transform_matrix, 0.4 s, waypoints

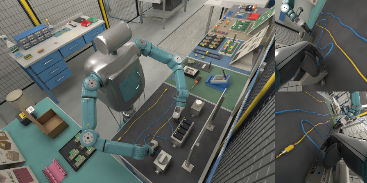R 487 -225 39, 30 2 -95, -8 100 0, 7, tips 18 31 106, 18 63 108, 7 44 74. L 493 64 35, 27 0 -96, -3 100 -1, 0, tips 19 -38 105, 20 -52 107, 6 -44 63. Base. Camera 712 -499 1056, -49 46 -74, 77 62 -13
right matrix: -0.950 -0.085 0.302 0.487 -0.082 0.996 0.021 -0.225 -0.303 -0.005 -0.953 0.039; gripper: 0.007; thumb: 0.018 0.031 0.106; index: 0.018 0.063 0.108; middle: 0.007 0.044 0.074
left matrix: -0.961 -0.034 0.273 0.493 -0.034 0.999 0.003 0.064 -0.273 -0.007 -0.962 0.035; gripper: 0.000; thumb: 0.019 -0.038 0.105; index: 0.020 -0.052 0.107; middle: 0.006 -0.044 0.063
base: 0.000 0.000 0.000

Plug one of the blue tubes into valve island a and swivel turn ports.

right matrix: -0.950 -0.085 0.299 0.488 -0.082 0.996 0.021 -0.225 -0.300 -0.004 -0.954 0.039; index: 0.018 0.063 0.107; middle: 0.007 0.044 0.075
left matrix: -0.957 -0.045 0.285 0.490 -0.045 0.999 0.008 0.064 -0.285 -0.005 -0.958 0.036; thumb: 0.021 -0.058 0.093; index: 0.023 -0.035 0.094
base: 0.001 0.000 0.000
